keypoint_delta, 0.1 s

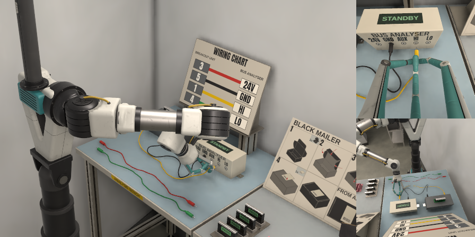R 130 1232 1751, 50 75 42, 28 32 -90, 13, tips 0 -6 197, 7 8 198, 20 -11 176. Camera 2122, 1 49 87, 100 -1 0

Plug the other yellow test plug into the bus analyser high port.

R507496503496509485489500510t500506498i494492496m500500501
